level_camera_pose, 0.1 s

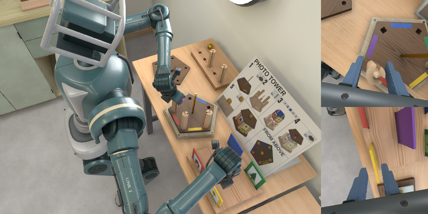R 190 882 278, 3 100 3, 92 -4 39, 26. L 64 935 672, 27 91 31, 73 1 -68, 41. Base. Camera 1052, -1 83 56, 100 1 0
R548721319503600503592496539026 L516734418527591531573501432041 B500500500

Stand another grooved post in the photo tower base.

L516731418
